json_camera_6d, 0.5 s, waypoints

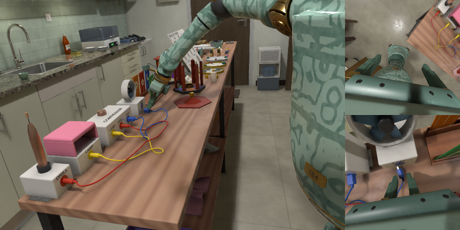R -94 -45 1115, -39 80 46, 26 -39 88, 25. L -24 -167 334, 9 92 38, -15 -36 92, 110. Base. Camera 406, -9 -92 -37
{"right": {"position": [-0.094, -0.045, 1.115], "rotation": [-0.885, -0.462, 0.058, 0.261, -0.389, 0.884], "gripper": 0.025}, "left": {"position": [-0.024, -0.167, 0.334], "rotation": [-0.985, 0.142, -0.100, -0.146, -0.360, 0.921], "gripper": 0.110}, "base": [0.000, 0.000, 0.000]}

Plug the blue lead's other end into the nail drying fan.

{"right": {"position": [-0.087, -0.044, 1.113], "rotation": [-0.886, -0.461, 0.059, 0.261, -0.388, 0.884], "gripper": 0.000}, "left": {"position": [-0.024, -0.167, 0.334], "rotation": [-0.985, 0.141, -0.100, -0.146, -0.360, 0.921], "gripper": 0.110}, "base": [0.000, 0.000, 0.001]}
